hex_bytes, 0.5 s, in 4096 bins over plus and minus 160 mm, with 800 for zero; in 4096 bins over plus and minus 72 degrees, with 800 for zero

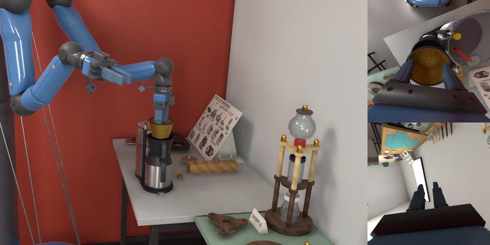R -162 235 1240, 81 21 -55, 56 0 83, 23. L -60 489 1693, 0 100 0, 25 0 97, 70. Base. Camera 781, 2 28 96, 100 -7 0

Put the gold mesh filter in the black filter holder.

800800800800800800C108067FC8B57F880F80E333800800800
